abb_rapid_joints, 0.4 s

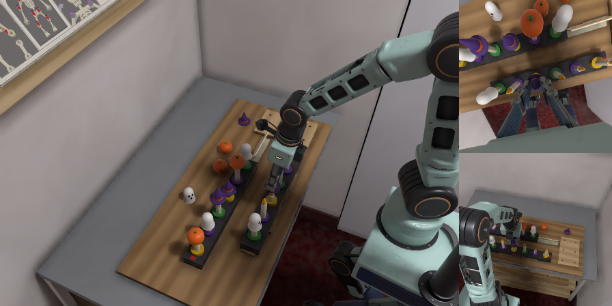R joints -28 5 -22 134 4 34 -5, 387 42 141, 14 3 -99, 12 -99 -1, 24. Torso joints 285. Base. Camera 90 715 1035, 38 -57 -73, -84 -54 -1
MoveAbsJ [-27.5,4.5,-21.9,133.9,4.1,33.8,-4.6], vmax, fine, tool0;
g_MoveTo 24.5;
Set_torso [284.9];
Set_base [0.0,0.0,0.0];

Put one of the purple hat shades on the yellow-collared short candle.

MoveAbsJ [-26.8,7.4,-21.3,135.2,6.6,29.9,-6.7], vmax, fine, tool0;
g_MoveTo 18.8;
Set_base [-0.1,-0.1,0.0];
